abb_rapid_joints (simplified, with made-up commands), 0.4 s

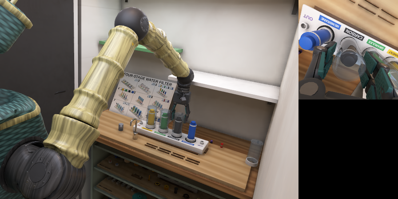R joints 140 -1 -12 84 11 -56 161, 848 -323 981, 1 0 -100, -7 100 0, 59. Torso joints 523. Base. Camera -314 -626 1479, 87 36 -33, 41 -91 9
MoveAbsJ [139.6,-0.8,-12.5,83.7,10.6,-56.3,161.1], v10, fine, tool0;
g_MoveTo 59.4;
Set_torso [523.2];
Set_base [0.0,0.0,0.0];

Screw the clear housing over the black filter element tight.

MoveAbsJ [139.8,-1.0,-12.7,83.7,10.5,-56.3,161.0], v10, fine, tool0;
g_MoveTo 69.0;
Set_base [0.1,0.0,0.0];
